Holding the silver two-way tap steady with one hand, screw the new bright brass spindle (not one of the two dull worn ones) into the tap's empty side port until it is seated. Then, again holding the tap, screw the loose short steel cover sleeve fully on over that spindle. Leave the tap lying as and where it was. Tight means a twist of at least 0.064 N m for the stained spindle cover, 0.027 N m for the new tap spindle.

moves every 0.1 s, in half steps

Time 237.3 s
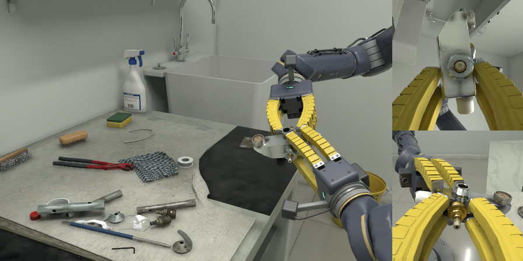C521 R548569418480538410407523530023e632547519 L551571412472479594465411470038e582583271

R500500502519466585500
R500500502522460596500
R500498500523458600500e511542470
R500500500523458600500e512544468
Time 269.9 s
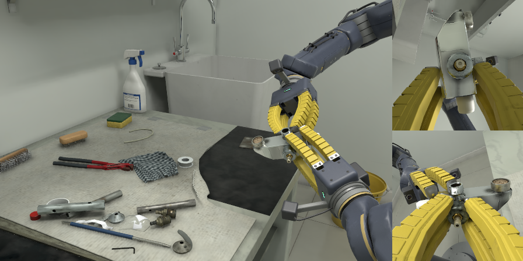C521 R549569418477536410427555541011e624526528 L552571412473480594461413470038e583583271

R500498498
hold
R500498498498502493534
hold
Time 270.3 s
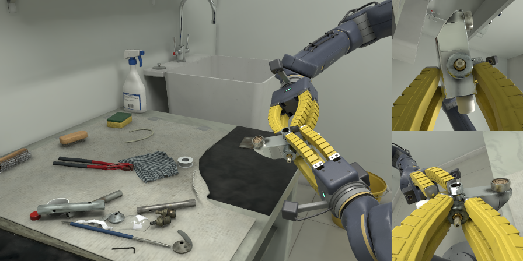C521 R549569418477536410427554541011e624526528 L552571412473480594461413470038e582583271

hold
hold
hold
hold
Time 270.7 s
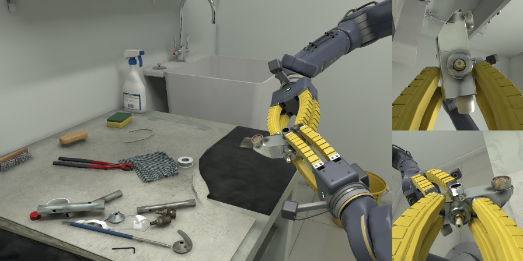C521 R549569418477536410428556541039e624526528 L551571412472479594465411470038e582583271

hold
R498502500
R500502502
R502498509
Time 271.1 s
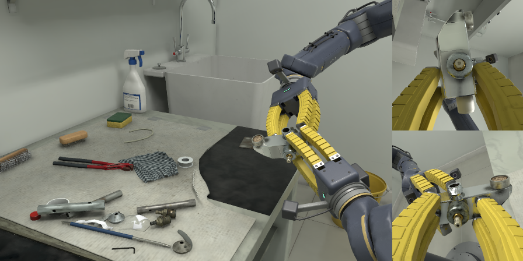C521 R549569418477536410429557541044e624526528 L551571412472479594465411470038e582583271

R505492520
R510484535501498502500
R511476546505492503507
R505468538515478508500
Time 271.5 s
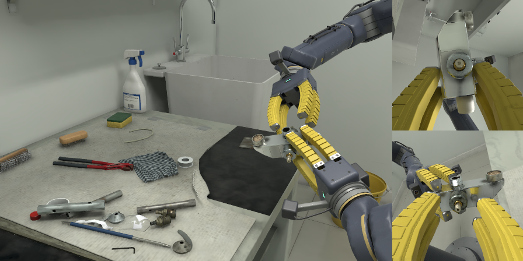C521 R551565426480538410426554539044e629523530 L552571412473479594465411470038e582583271

R495462519525462516500
R486458497534442523500
R478456480539426526500
R474454471537416525500 L500494498501506504500
